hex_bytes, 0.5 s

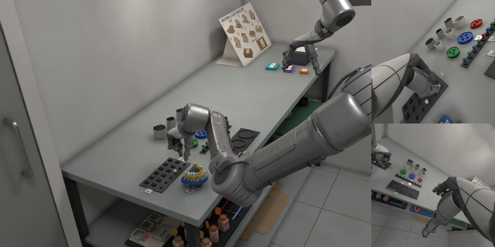R 359 535 1306, 0 100 0, -72 0 70, 104, tips 9 -10 133, 25 112 135, 7 113 135, -11 113 131. L -71 795 1210, 0 100 0, 60 0 -80, 5, tips 16 -35 134, 17 -66 135, 6 -47 80, -10 -43 71. Base. Camera 843, -4 48 88, 100 8 0

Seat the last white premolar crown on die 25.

8008008008008008000008008008008008008008008008008008008007FC80786E800800800F3C800800800800800800800800800800800800800800800
